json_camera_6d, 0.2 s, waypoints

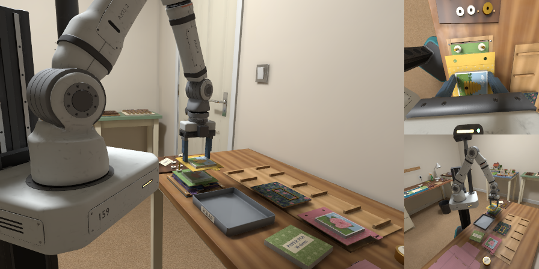R -18 75 873, -4 97 22, 88 -7 48, 73. Base. Camera 363, 4 -98 -22
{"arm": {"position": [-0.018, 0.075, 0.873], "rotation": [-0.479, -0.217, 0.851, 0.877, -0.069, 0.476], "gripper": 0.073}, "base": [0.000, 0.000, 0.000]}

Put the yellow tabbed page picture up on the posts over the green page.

{"arm": {"position": [-0.020, 0.076, 0.878], "rotation": [-0.479, -0.216, 0.851, 0.876, -0.069, 0.477], "gripper": 0.065}, "base": [0.000, 0.000, 0.000]}
